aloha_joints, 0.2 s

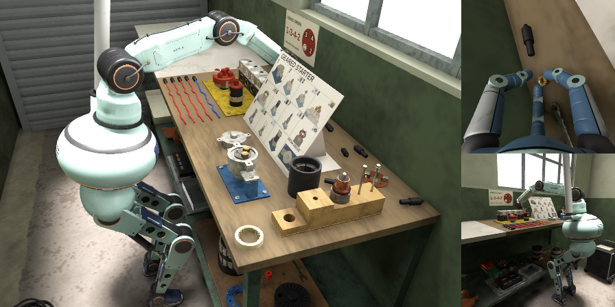R joints -15 62 56 -63 61 -65, 689 -5 802, 32 -69 -64, -28 58 -77, 22, tips 0 -19 147, 17 9 147, -16 9 147. Torso joints 216. Base. Camera -45 -1213 1509, 25 80 -55, 96 -29 0
[-0.255, 1.077, 0.973, -1.098, 1.069, -1.127, 0.15, 0.000, -0.019, 0.147, 0.017, 0.009, 0.147, -0.016, 0.009, 0.147, 0.216, 0.000, 0.000, 0.000]

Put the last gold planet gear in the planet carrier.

[-0.250, 1.085, 0.965, -1.100, 1.064, -1.129, 0.02, 0.000, -0.016, 0.146, 0.012, 0.007, 0.145, -0.011, 0.006, 0.144, 0.216, 0.000, 0.000, 0.000]
